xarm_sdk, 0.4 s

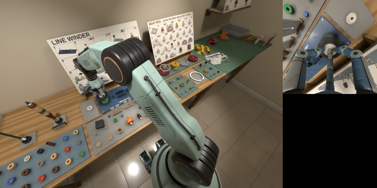R 549 189 111, -1 0 -100, 98 17 -1, 32, tips 0 -24 146, 21 12 147, -20 12 147. Base. Camera 37 171 669, 50 -32 -80, -53 -85 0
arm.set_servo_cartesian([549.0, 188.5, 111.4, -179.7, -0.1, 100.0])
arm.set_gripper_position(191)
arm.move_thumb(0.0, -24.1, 146.3)
arm.move_index(20.8, 12.2, 146.6)
arm.move_middle(-20.3, 12.1, 146.8)
base.move(0.0, 0.0, 0.0)

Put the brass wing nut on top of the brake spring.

arm.set_servo_cartesian([549.0, 188.5, 114.4, -179.7, -0.1, 100.0])
arm.set_gripper_position(250)
arm.move_thumb(0.0, -28.7, 146.2)
arm.move_index(25.1, 15.1, 146.7)
arm.move_middle(-24.8, 14.8, 146.4)
